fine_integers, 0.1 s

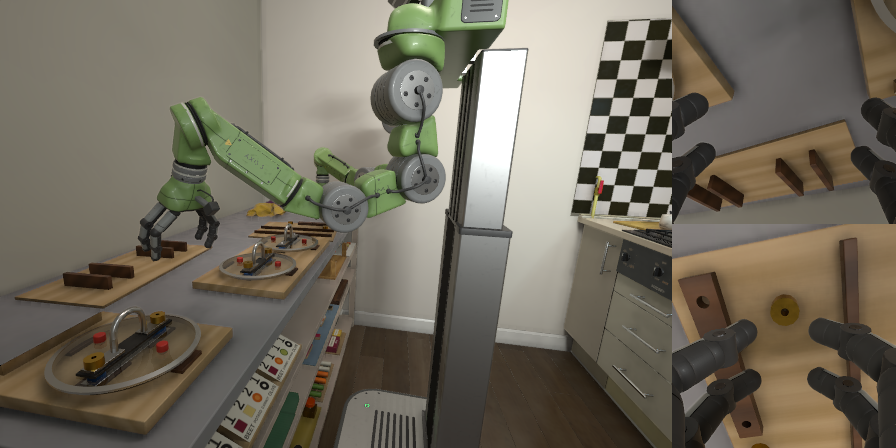R 420 -476 67, 0 0 -100, 4 100 0, 32, tips 19 -24 147, 18 24 147, -18 24 147, -18 -24 146. L 518 336 151, 32 -13 -94, 39 92 0, 96, tips 18 56 146, 18 -56 146, -18 -55 147, -18 56 147. Base. Camera 71 898 344, 20 -96 -22, -98 -21 3
41979,-47553,6720,664,31409,-15,3167,1865,-2403,14679,1842,2364,14682,-1842,2370,14676,-1842,-2411,14638,51821,33584,15060,5503,27399,-969,9557,1815,5604,14628,1842,-5553,14646,-1842,-5541,14657,-1842,5560,14669,0,0,0

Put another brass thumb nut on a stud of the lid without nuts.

42070,-47575,5855,802,31415,-12,3152,1865,-2396,14680,1842,2355,14687,-1842,2396,14681,-1842,-2420,14711,51829,33571,15061,5502,27404,-984,9576,1816,5571,14625,1842,-5575,14640,-1842,-5577,14653,-1842,5543,14659,-1,0,1
